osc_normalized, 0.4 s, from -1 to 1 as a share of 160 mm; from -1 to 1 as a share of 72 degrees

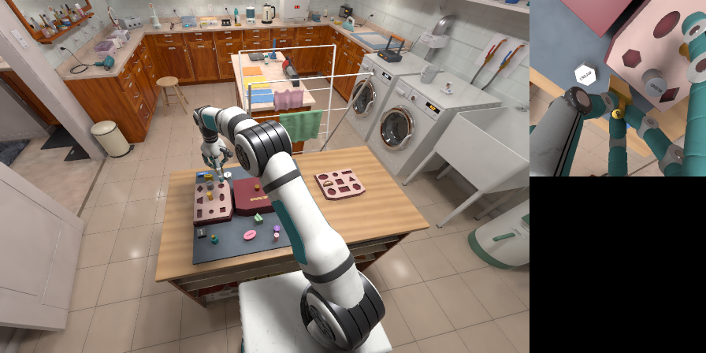R 695 262 176, 1 0 -100, 18 98 0, 9, tips 0 -12 146, 90 -29 145, 7 10 147, -7 10 146, -89 -29 145. Base. Camera 20 174 839, 64 -13 -76, -19 -98 0

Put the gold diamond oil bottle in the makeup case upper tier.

[-0.093, 0.359, 0.000, 0.004, -0.004, -0.490, 1.00, 0.000, 0.000, 0.000, 0.000, 0.000, 0.000, 0.000, 0.000, 0.000, 0.000, 0.000, 0.000, 0.000, 0.000, 0.000, 0.000, 0.000, 0.000]
